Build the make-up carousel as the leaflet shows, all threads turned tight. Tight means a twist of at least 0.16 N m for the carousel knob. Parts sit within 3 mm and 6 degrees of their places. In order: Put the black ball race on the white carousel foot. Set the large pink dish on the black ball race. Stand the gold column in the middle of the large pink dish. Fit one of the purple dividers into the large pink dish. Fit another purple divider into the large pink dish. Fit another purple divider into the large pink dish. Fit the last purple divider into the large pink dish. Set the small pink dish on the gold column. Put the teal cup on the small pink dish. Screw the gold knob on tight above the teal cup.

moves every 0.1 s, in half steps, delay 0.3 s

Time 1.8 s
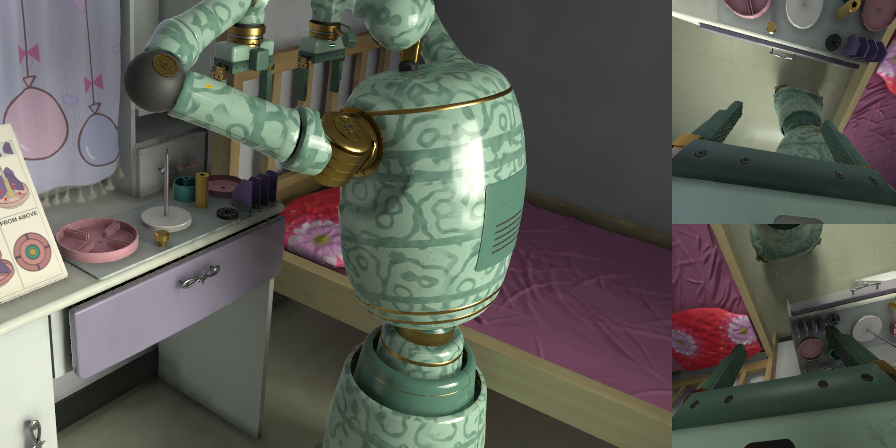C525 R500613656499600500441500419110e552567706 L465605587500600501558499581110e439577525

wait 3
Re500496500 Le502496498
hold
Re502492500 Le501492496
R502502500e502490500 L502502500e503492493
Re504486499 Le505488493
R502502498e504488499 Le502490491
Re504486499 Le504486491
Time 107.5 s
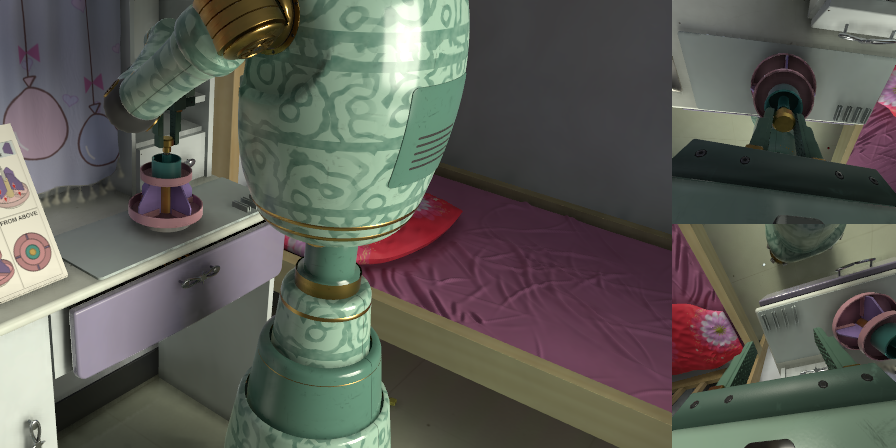C525 R470636650501600501439501421080e534577683 L423640621500600499581501558028e424596550

L500504500500612500500
L500504500502612500500
L500504500502614500500
L498504500502614500500e504504497
L498504500502612502500
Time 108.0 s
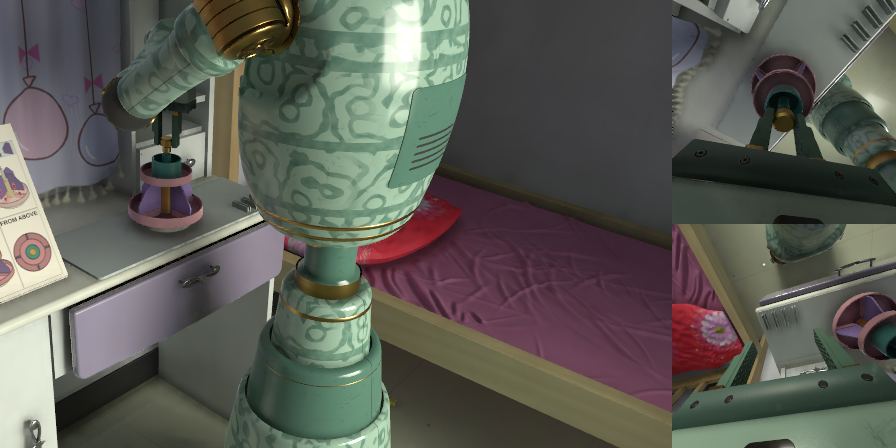C525 R470635650501600501439501421080e534577683 L423640621500600499591500459028e423595550

L498506500502612502500
L498504500502614502500
L498504500502614502500
L498504500502612502500
L498504500502614502500e504506497
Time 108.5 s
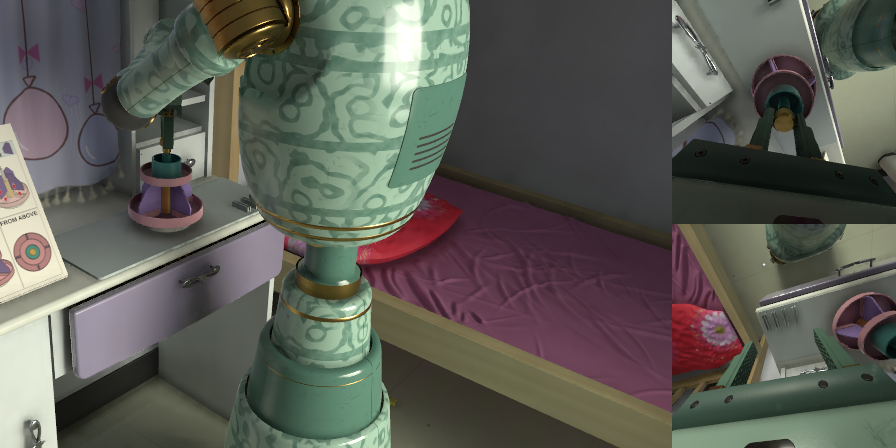C525 R470635650501600501439501421080e534577683 L423640621500600499510499401028e422595550

L498504500502612500500
L498504500502612500500
L498504500502614500500
L500504500502614500500
L500504500502614500500
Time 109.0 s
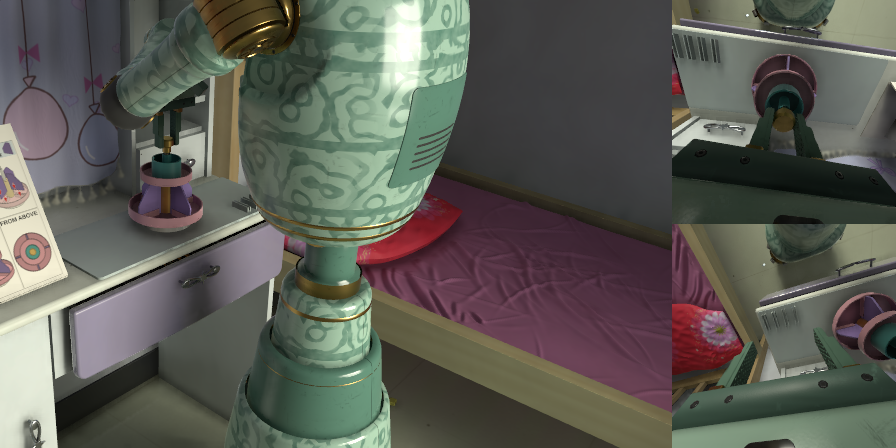C525 R470635650501600501439501421080e534577683 L423640621500600499420499440028e422594550

L500504502502606500500
L500502502502568500500
L500500500502526500513
hold
hold
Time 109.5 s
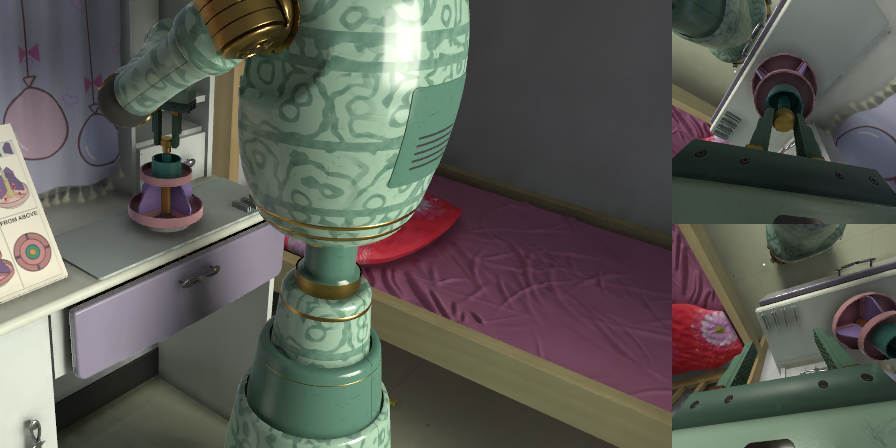C525 R470635650501600501439501421080e534577683 L423640621500600499404500526028e421594550

L500498500
L500498500500492500500
L500498500500454500500e504504501
L502500500500412498500
L502500500500392498500
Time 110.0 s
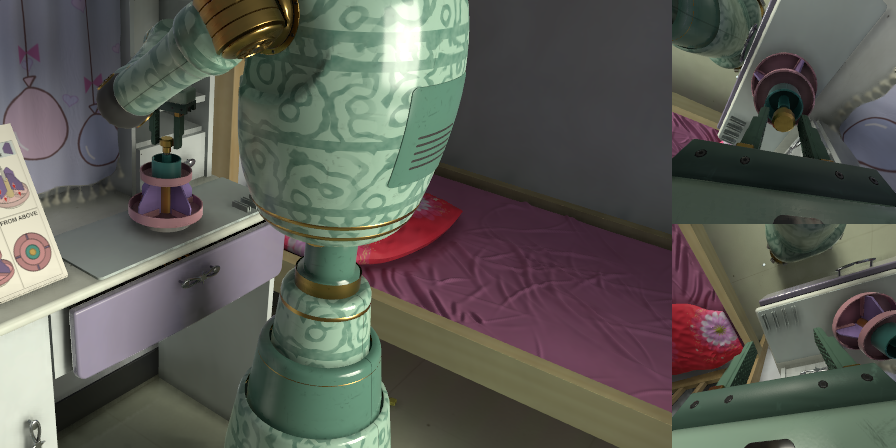C525 R470635650501600501439501421080e534577683 L423640621500600499404500526041e421594549

L500498500498388500500
L500498500498388500500e504502501
L500500500500388500500
L502500498500388500500
L500500498500388500500
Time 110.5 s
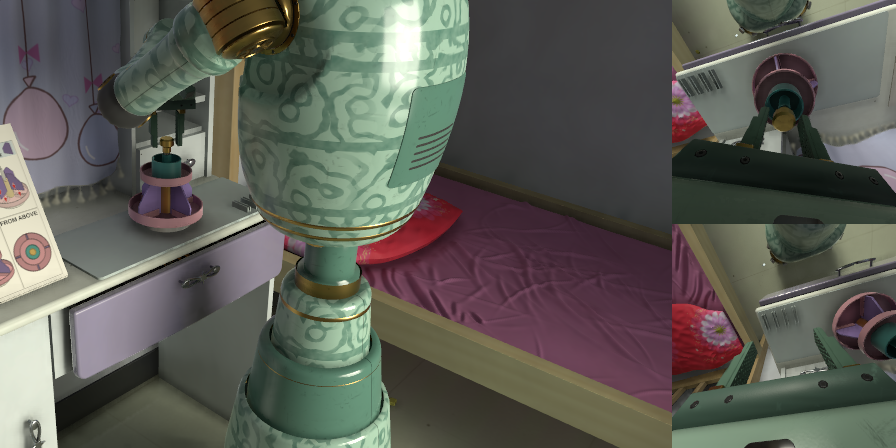C525 R470635650501600501439501421080e534577683 L422640621500600499421500438041e422594550

L500500500498388500500
L500498500498388500500e505502503
L502498500500388500500
L502500500500388500500
L500500498500388500500
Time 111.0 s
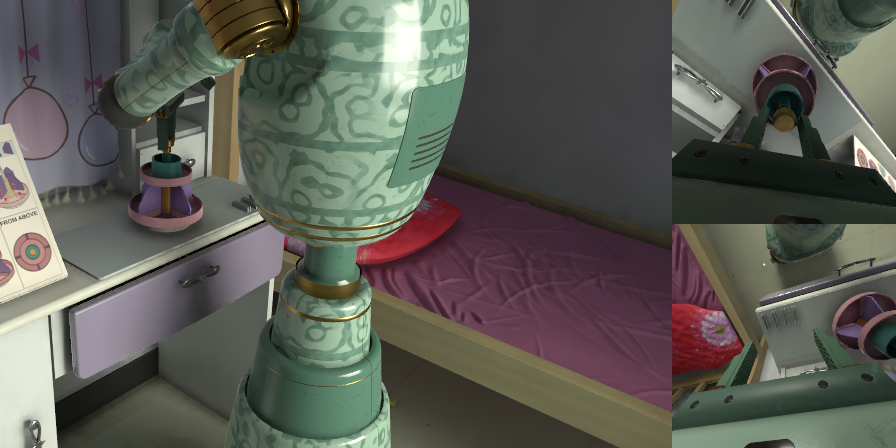C525 R470636650501600501439501421080e534577683 L422640621500600499514499401041e422594550

L500498500500388500500
L500500500500388498500e504502501
L500500500500388498500
L502500498498388500500
L502498498498388500500
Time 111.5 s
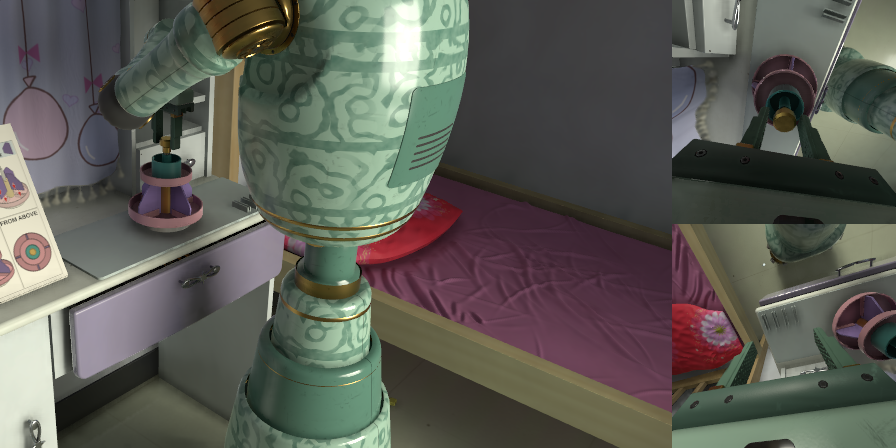C525 R470635650501600501439501421080e534577683 L422640621500600500593500462041e422595550

L500498500500388500500e502504500
L500500500500390500500
L502500500500388500500
L500498498500388500500
L500498498500388500500e504504499
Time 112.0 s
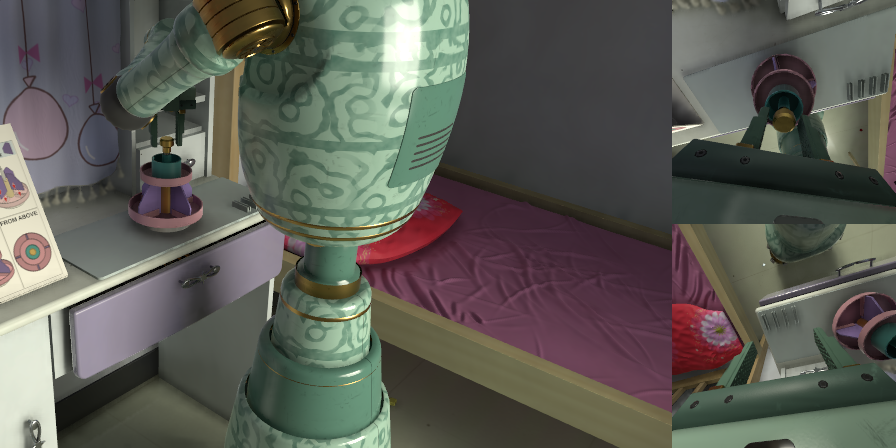C525 R470636650501600501439501421080e534577683 L423640621500600499580501560041e423595550

L500500500500396500500
L502500500500434500500
hold
hold
hold
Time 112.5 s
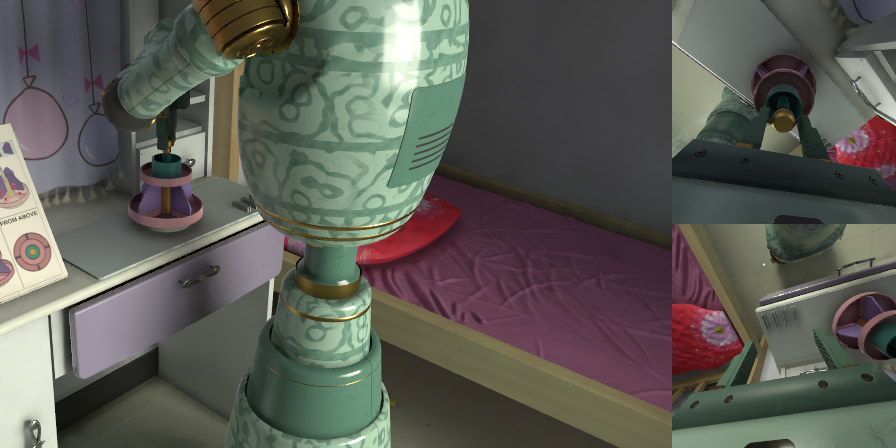C525 R470636650501600501439501421080e534577683 L423640621500600499502501600041e423595550

L500500500500500500460
hold
hold
hold
L500498500500524500500
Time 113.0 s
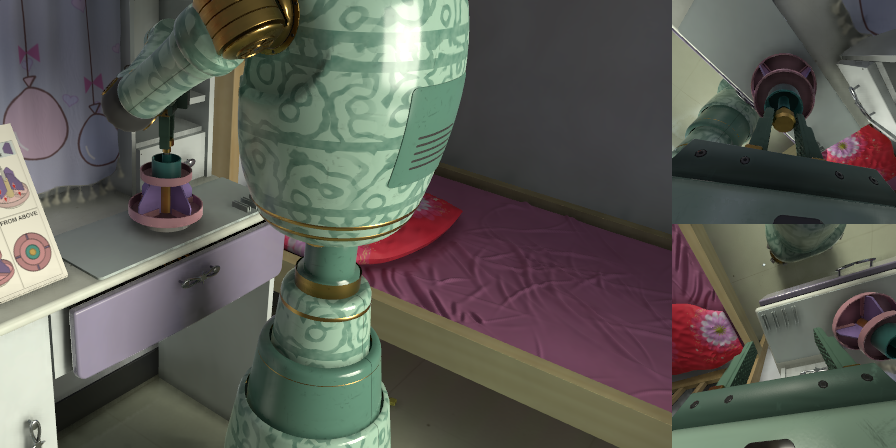C525 R470635650501600501439501421080e534577683 L423640621500600499500501600028e423595550

L500498500500570500500
L500498500500600500500
L500498500500610500500
L500498500500612500500
L500498500500612500500
